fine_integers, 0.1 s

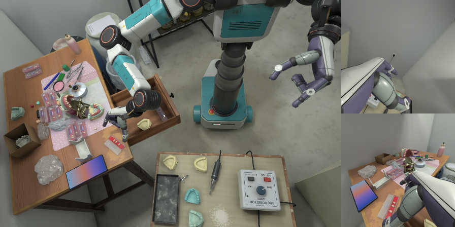R 469 -499 839, 56 -32 -76, -53 -85 -3, 65, tips 15 -10 122, 16 103 119, 6 37 87, -9 31 79, -18 32 71. L 467 37 1129, 41 -81 -42, -85 -51 13, 41, tips 15 -7 122, 15 -88 122, 7 -37 86, -9 -31 79, -18 -32 70. Camera 757 -164 1573, -45 -14 -88, -7 99 -12
46934,-49868,83946,26891,-7876,10087,6459,1498,-986,12196,1571,10294,11869,598,3651,8671,-881,3149,7875,-1821,3230,7056,46677,3697,112899,19788,-10195,11484,4098,1545,-651,12201,1483,-8846,12228,653,-3652,8649,-850,-3128,7860,-1843,-3223,7049

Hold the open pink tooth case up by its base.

47144,-50131,82987,26850,-7946,9893,6338,1481,-970,12204,1570,10223,11861,649,3679,8694,-884,3129,7814,-1772,3264,7034,46687,3700,112895,19789,-10199,11490,4066,1526,-580,12221,1468,-8833,12245,650,-3584,8659,-853,-3119,7840,-1761,-3290,7075
